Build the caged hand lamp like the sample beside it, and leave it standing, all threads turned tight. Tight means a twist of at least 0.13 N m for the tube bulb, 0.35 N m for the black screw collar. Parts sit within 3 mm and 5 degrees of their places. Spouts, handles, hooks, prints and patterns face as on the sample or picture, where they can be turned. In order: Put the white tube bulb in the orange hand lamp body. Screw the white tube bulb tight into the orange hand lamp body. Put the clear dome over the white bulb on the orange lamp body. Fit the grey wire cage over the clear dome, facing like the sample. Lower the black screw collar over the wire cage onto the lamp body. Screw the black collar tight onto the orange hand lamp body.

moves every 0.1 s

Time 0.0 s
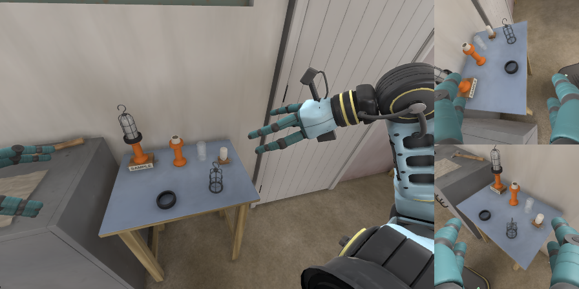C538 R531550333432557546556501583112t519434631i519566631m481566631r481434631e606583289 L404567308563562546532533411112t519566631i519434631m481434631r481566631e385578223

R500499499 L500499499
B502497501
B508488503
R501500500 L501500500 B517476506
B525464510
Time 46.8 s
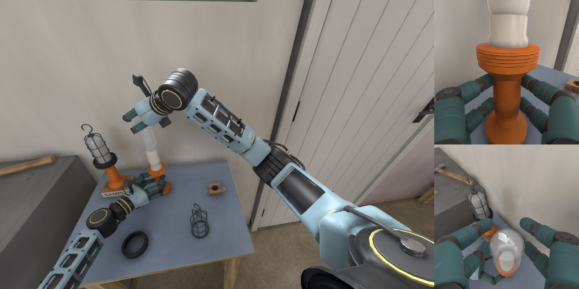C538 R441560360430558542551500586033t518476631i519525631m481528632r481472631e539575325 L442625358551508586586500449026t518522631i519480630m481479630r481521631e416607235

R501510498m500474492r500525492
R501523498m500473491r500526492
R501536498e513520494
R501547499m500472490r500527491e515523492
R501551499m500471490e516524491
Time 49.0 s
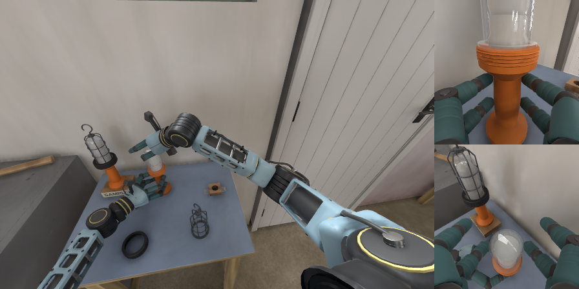C538 R441585360429557542551500586087t518448631i519551632m481532632r481467632e546588320 L442625358551508586586500449040t519529631i519473630m481473630r481529631e415607235

R505492496m500517499r500483499 L497497493t500526500m500473501r500527500
R510488493500500501500m500516499r500486499 L493496485i500482500r500517500
R518483489500497502500r500490499 L487494471499501501500
R526480486500493504500m500507499r500494499 L483493457497503502500
R534484484500487507500 L483494444495505504500
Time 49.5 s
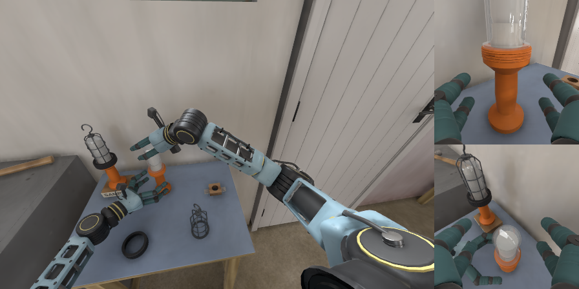C538 R446580357427556540549501587088t518448631i519552631m481551631r481449632e550588321 L438624351551509585586500449093t519555631i519446631m481446632r481554631e410607228

R540492483499483510500 L487496435493506505500e457483446
R545503484499480511500 L491498429492507506500e459477443
R548511484499478512500 L494500427492507506500e463472443
R550518483500478512500 L493500426492508506500
R552522483500478513500 L492499428492508506500
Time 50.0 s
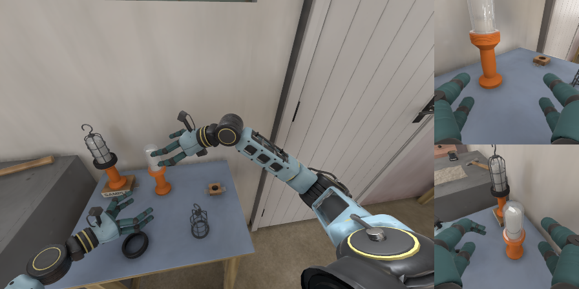C538 R462581350412544518523507597088t518447631i519552631m481553631r481447631e574591314 L434623324556522580582501442094t519555631i519445631m481446632r481554631e393598205

R553527483500478513500 L492497431492508505500
R553530482500478513500 L493496438492507505500
R552532482500478514500 L495497452494506504500
R551535481500478514500 L497497467
R549538480500479515500 L498499482498503501500
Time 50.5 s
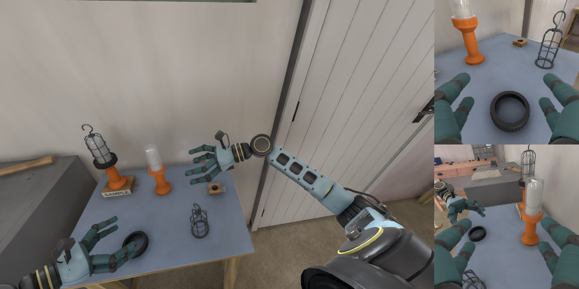C538 R483593343405528490492509599088t518447631i519552631m481553631r481447631e591595299 L431623301561533572577500436094t519555631i519445631m481446632r481554631e387585188

R546541478500479515500
R543544477500479515500
R539546476501479515500
R534546476500481515500
R527543478500483514500
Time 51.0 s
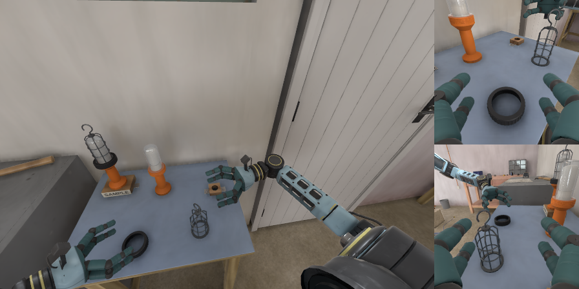C538 R499608335407511466466505594088t518447631i519552631m481553631r481447631e590604288 L431623299562534571576500435094t519555631i519445631m481446632r481554631e387584187

R519535482500487511500
R512525487500490507500
R507514492
hold
hold
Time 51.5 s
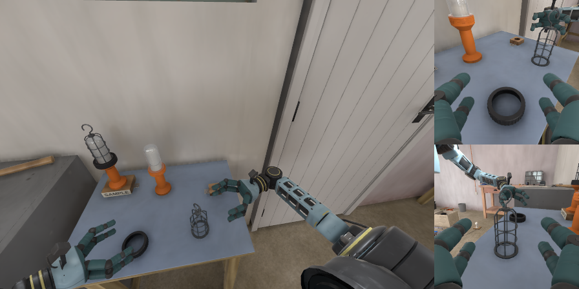C538 R505620329412499452452500588088t518447631i519552631m481553631r481447631e586607287 L431623299562534571576500435094t519555631i519445631m481446632r481554631e387584187

hold
R500500499500500500500
Rt500502500m500498500r500501500
R497501497t500505500i500496500m500495500r500505500
R492502495t500505500m500495500
R482504489t500505500m500494500r500505500
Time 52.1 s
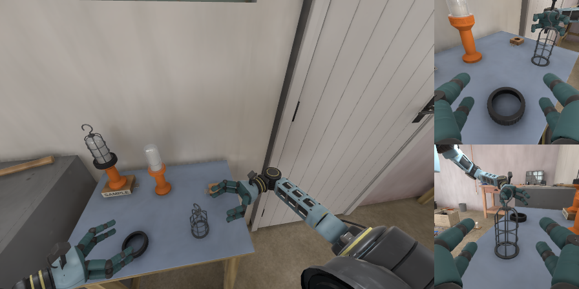C538 R504620328413500452452500587081t518452631i519550631m481549631r481451631e585607287 L431623299562534571576500435094t519555631i519445631m481446632r481554631e387584187

R470506483t500505500i500496500m500494500r500505500
R459508476t500505500i500496500m500494500r500505500
R452510472t500505500i500496500m500495500r500505500
R449510471t500505500i500496500m500494500r500505500
R450510472t500505500i500496500m500495500r500505500
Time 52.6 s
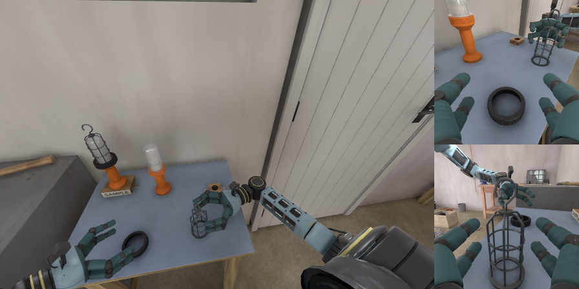C538 R487624318413499451451500587069t518459631i519545631m481541631r481457631e580612284 L431623299562534571576500435094t519555631i519445631m481446632r481554631e387584187

R458508476t500505500i500496500m500495500r500505500
R468506481t500505500i500496500m500495500r500505500
R481503488t500505500i500496500m500495500r500505500
Rt500505500i500496500m500495500r500505500 L501499499
R497500497t500505500i500495500m500495500r500505500
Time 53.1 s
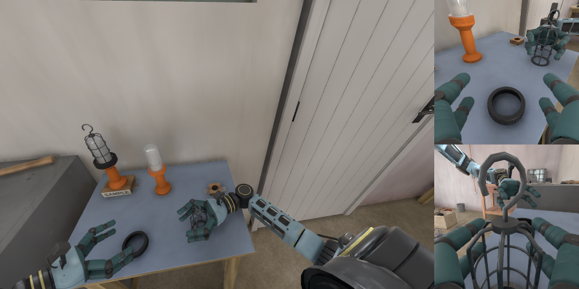C538 R476626313413500451451500587057t518466631i519540631m481535631r481464631e574615282 L431623299562534571576500435094t519555631i519445631m481446632r481554631e387584187

Rt500505500m500495500r500505500
Rt500505500i500495500m500495500r500505500
Rt500505500i500495500m500495500r500505500
Rt500505500i500495500m500495500r500505500
Rt500505500i500495500m500495500r500505500
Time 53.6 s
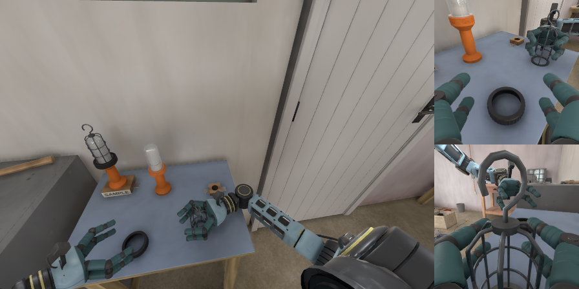C538 R476626312413500452452500587045t518473631i519534631m481529631r481470631e574616282 L431623299562534571576500435094t519555631i519445631m481446632r481554631e387584187

Rt500505500i500495500m500495500r500505500
Rt500505500i500495500m500495500r500505500
Rt500505500i500495500m500495500r500505500
Rt500505500i500494500m500495500r500505500
Rt500505500i500494500m500495500r500505500
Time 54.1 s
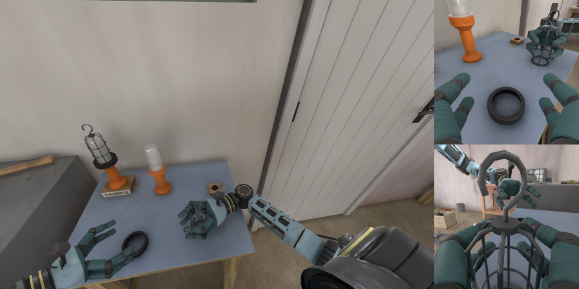C538 R476626312413500452452500587029t518481631i519526631m481521631r481477631e574616282 L431623299562534571576500435094t519555631i519445631m481446632r481554631e387584187

Rt500505500i500494500m500495500r500505500
Rt500505500i500494500m500495500r500505500
Rt500505500i500494500m500495500r500505500
Rt500505500i500494500m500495500r500505500
Rt500505500i500494500m500495500r500505500
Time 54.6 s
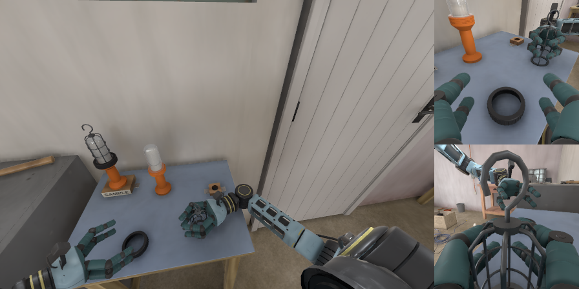C538 R476626312413500452452500587013t518488631i519518631m481514631r481484631e574616282 L431623299562534571576500435094t519555631i519445631m481446632r481554631e387584187

Rt500505500i500494500m500495500r500505500
Rt500499500i500494500m500500501r500505500
Rt500498500i500497500m500501500r500505500
Ri500500499r500505500
Rt500505499i500496499m500494498r500503499
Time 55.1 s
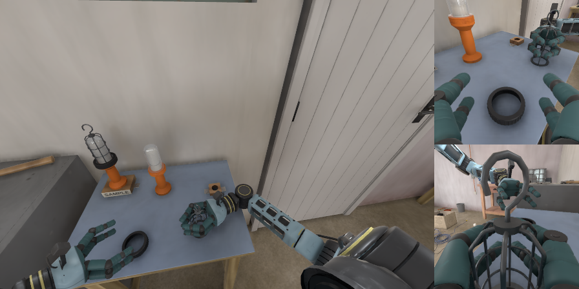C538 R476626312413500452452500587008t518488631i519513631m481513631r481490631e574616282 L431623299562534571576500435094t519555631i519445631m481446632r481554631e387584187

Rt500509497i500489495m500488495r500509495
Rt500512495i500483493m500482493r500514493
Rm500486494r500514493
R501500500i500490496m500490496r500511495
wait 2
Re503497504
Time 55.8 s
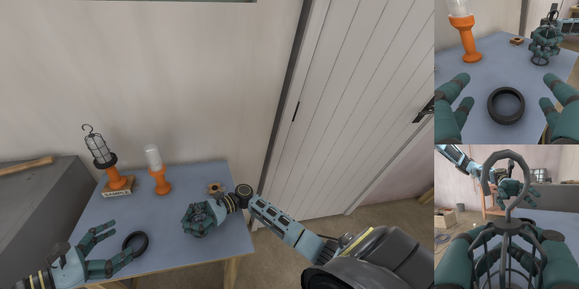C538 R476626313413500452452500587000t518494629i519507629m481506629r481494629e574616282 L431623299562534571576500435094t519555631i519445631m481446632r481554631e387584187

Re507494509
Re510491513
R502497500 L501502500
R502491500 L503507502
R501481500500503500500 L506515506
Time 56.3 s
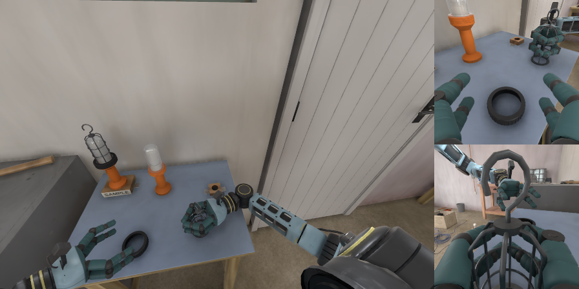C538 R476626313413500451451500587000t518495629i519507629m481506629r481494629e577613285 L431623299562534571576499435094t519555631i519445631m481446632r481554631e387584187

R499467501500509500500 L510526511
R497455504500516500500 L513531514
R495448508500521500500 L513529513
R493446512500524500500 L510522509
R490447516500526500500 L505513505
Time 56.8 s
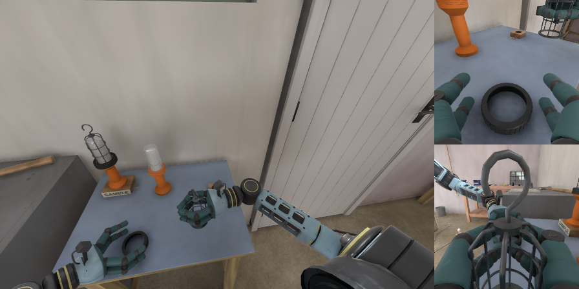C538 R474609316404501470470500596000t518495629i519507629m481506629r481494629e585610282 L435634304562534571575499434094t519555631i519445631m481446632r481554631e391593192

R488450520500526500500
R486452523500527500500 L501501500
R485455525500527500500
R485458525500525501500e509475533
R485460523501523502500e490497519
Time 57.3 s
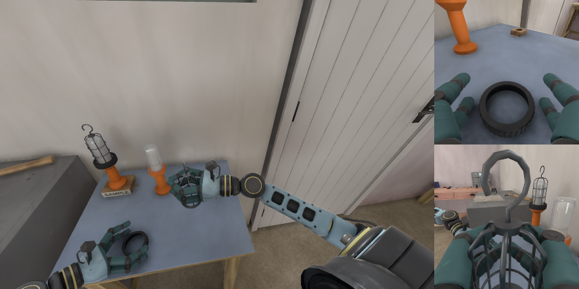C538 R469593325400503503503500600000t518495629i519507629m481506629r481494629e591603289 L436635305562534571576500435094t519555631i519445631m481446632r481554631e392594193

R484461524501524502500e462528497
R483461527501526501500e437548482
R483463533500528500500e420549478
R483466535499529500500e413540481
R483469535499529500500
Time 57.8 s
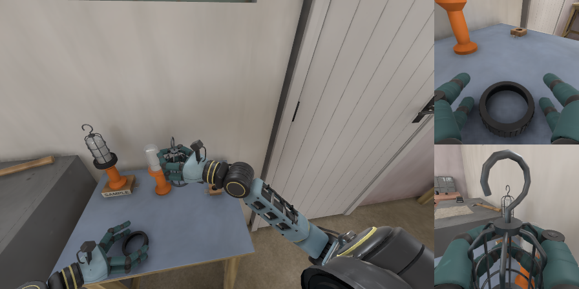C538 R462577336406501535535499594000t518495629i519507629m481506629r481494629e569616285 L436635305562534571576500435094t519555631i519445631m481446632r481554631e392594193

R482472534499529500500
R482474533499528500500
R481477531499528500500
R481480530500528500500
R481484529500527500500e436487493
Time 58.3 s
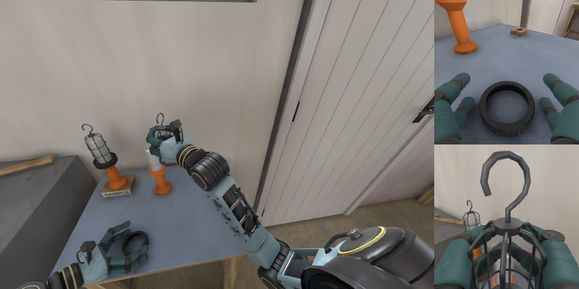C538 R455566352429501570570500571000t518495629i519507629m481506629r481494629e537619280 L436635305562534571576500435094t519555631i519445631m481446632r481554631e392594193

R480488527500527500500e449483503
R479492527500527500500e459480513
R478496526500527500500e465478519
R478500525500527500500e469475523
R479503523501525500500e472473524
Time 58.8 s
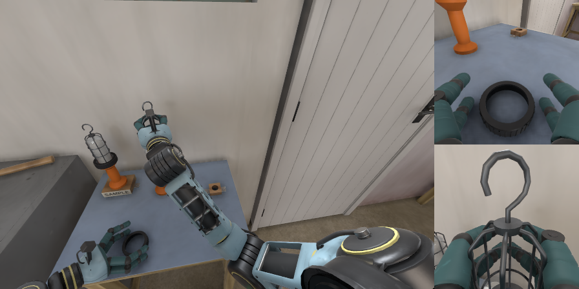C538 R448563362455501589589500545000t518495629i519507629m481506629r481494629e520612285 L436635305562534571576500435094t519555631i519445631m481446632r481554631e392594193

R480505521501523500500e474472524
R484505516501519500500e479475520
R489504511501514500500e484480516
hold
hold
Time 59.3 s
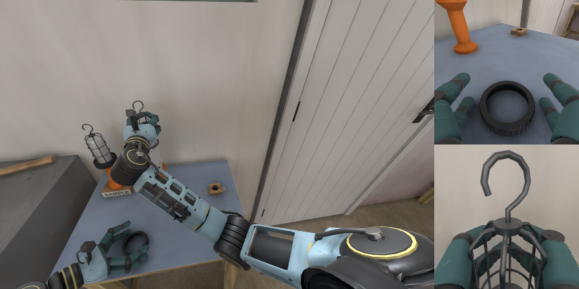C538 R441565370481499598598500519000t518495629i519507629m481506629r481494629e513603292 L436635305562534571576499435094t519555631i519445631m481446632r481554631e392594193

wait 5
R502499500 L502500500
hold
hold
hold
R501505500500500499500 L501499500
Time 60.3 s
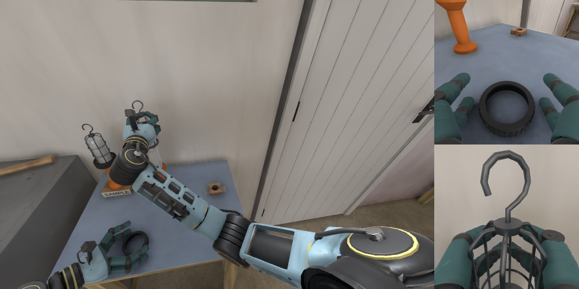C538 R441565370483499599599500517000t518495629i519507629m481506629r481494629e513603292 L436635305562534571576500435094t519555631i519445631m481446632r481554631e392594193

R501511500
R501516500
R501518500
R501521499
R501527499499500500500
